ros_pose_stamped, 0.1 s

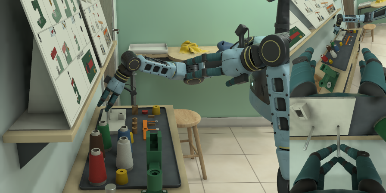R 670 -253 120, 54 0 -84, 1 100 1, 4, tips 18 -8 131, 19 12 131, -19 6 130, -19 -6 131. L 333 229 383, 48 -77 -42, -87 -39 -29, 112, tips 19 66 131, 19 -66 131, -19 -66 131, -19 66 131. Base. Camera 519 1091 621, -1 -94 -33, -100 2 -2
right_pose: {position: {x: 0.6702, y: -0.2527, z: 0.1199}, orientation: {x: 0.004, y: 0.960, z: 0.003, w: 0.280}}
right_gripper: {position: 0.0036}
right_thumb: {thumb_x: 0.0185, thumb_y: -0.0079, thumb_z: 0.1312}
right_index: {index_x: 0.0186, index_y: 0.0119, index_z: 0.1311}
right_middle: {middle_x: -0.0186, middle_y: 0.0061, middle_z: 0.1305}
right_ring: {ring_x: -0.0186, ring_y: -0.0060, ring_z: 0.1307}
left_pose: {position: {x: 0.3328, y: 0.2294, z: 0.3831}, orientation: {x: 0.663, y: -0.522, z: 0.506, w: 0.179}}
left_gripper: {position: 0.1117}
left_thumb: {thumb_x: 0.0186, thumb_y: 0.0660, thumb_z: 0.1311}
left_index: {index_x: 0.0186, index_y: -0.0662, index_z: 0.1310}
left_middle: {middle_x: -0.0186, middle_y: -0.0662, middle_z: 0.1310}
left_ring: {ring_x: -0.0186, ring_y: 0.0660, ring_z: 0.1311}
base: {forward: 0.0000, left: 0.0000, turn_left: 0.000}

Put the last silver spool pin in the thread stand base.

right_pose: {position: {x: 0.6703, y: -0.2521, z: 0.1182}, orientation: {x: 0.003, y: 0.961, z: -0.001, w: 0.278}}
right_gripper: {position: 0.0000}
right_thumb: {thumb_x: 0.0186, thumb_y: -0.0028, thumb_z: 0.1284}
right_index: {index_x: 0.0186, index_y: 0.0033, index_z: 0.1279}
right_middle: {middle_x: -0.0186, middle_y: 0.0000, middle_z: 0.1274}
right_ring: {ring_x: -0.0186, ring_y: 0.0013, ring_z: 0.1277}
left_pose: {position: {x: 0.3328, y: 0.2294, z: 0.3831}, orientation: {x: 0.663, y: -0.522, z: 0.506, w: 0.178}}
left_thumb: {thumb_x: 0.0186, thumb_y: 0.0661, thumb_z: 0.1310}
left_ring: {ring_x: -0.0186, ring_y: 0.0662, ring_z: 0.1310}
base: {forward: 0.0001, left: 0.0000, turn_left: 0.000}
